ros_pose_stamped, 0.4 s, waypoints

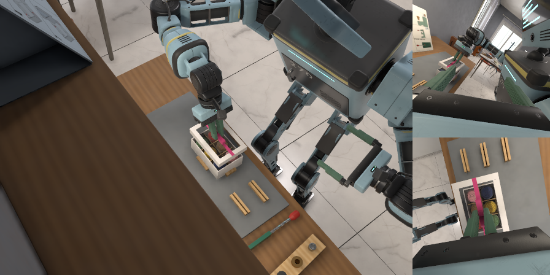R 460 -93 141, 5 33 -94, 99 -17 0, 13. L 354 220 310, -1 -100 -7, -94 -2 34, 110. Camera 1011 357 1232, -40 -36 -84, -70 71 3
right_pose: {position: {x: 0.4601, y: -0.0930, z: 0.1405}, orientation: {x: -0.753, y: -0.636, z: -0.127, w: 0.110}}
right_gripper: {position: 0.0127}
left_pose: {position: {x: 0.3536, y: 0.2198, z: 0.3097}, orientation: {x: 0.598, y: -0.422, z: 0.388, w: 0.561}}
left_gripper: {position: 0.1100}

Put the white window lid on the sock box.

right_pose: {position: {x: 0.4630, y: -0.0919, z: 0.1308}, orientation: {x: -0.756, y: -0.635, z: -0.107, w: 0.117}}
right_gripper: {position: 0.0000}
